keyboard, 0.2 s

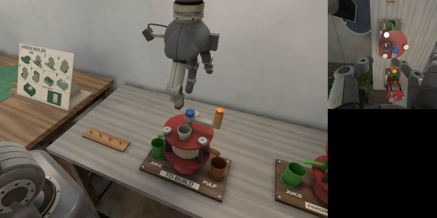R 45 273 415, 0 100 0, 43 0 90, 50, tips 0 -37 176, 30 125 156, 0 36 178, -30 124 157. Base. Camera 658, -2 61 79, 100 3 0

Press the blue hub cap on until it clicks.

esc
